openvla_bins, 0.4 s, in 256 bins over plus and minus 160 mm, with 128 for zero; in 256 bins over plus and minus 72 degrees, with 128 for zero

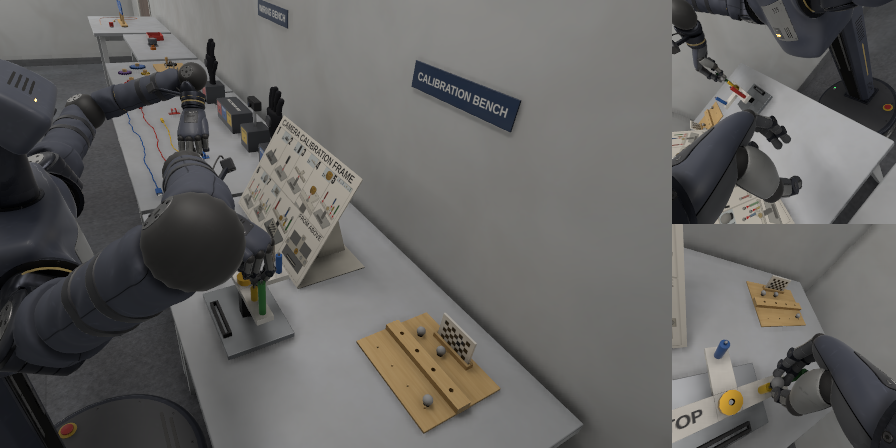R -153 94 773, -8 83 55, 96 22 -18, 8, tips 15 34 124, 24 59 126, 6 56 125, -10 43 56, -22 42 51. L -391 -168 1120, -7 83 55, -15 -56 82, 46, tips 15 -16 125, 24 -77 125, 6 -77 125, -10 -41 66, -21 -39 60. Base. Camera 683, 8 -83 -55

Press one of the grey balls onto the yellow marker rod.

127 130 128 128 128 128 0 128 128 128 128 128 128 128 128 128 128 128 128 128 128 128 128 128 128 128 128 128 122 128 128 128 128 128 128 128 128 128 128 128 128 128 128 128 128 128 128
